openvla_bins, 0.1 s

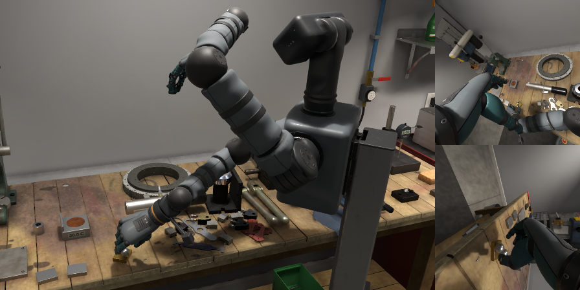R -249 286 1252, -39 57 72, -78 21 -59, 26, tips 14 19 124, 15 75 125, 7 44 74, -10 40 66, -21 39 60. L -57 -142 1194, -5 92 40, 92 19 -34, 96, tips 15 12 123, 21 -106 124, 4 -106 125, -13 -107 122, -28 -104 102. Camera 1683, 5 -92 -39

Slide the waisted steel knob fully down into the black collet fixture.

126 131 133 128 128 128 68 128 128 128 128 128 128 128 128 128 128 128 128 128 128 128 128 128 128 128 128 128 255 128 128 128 128 128 128 128 128 128 128 128 128 128 128 128
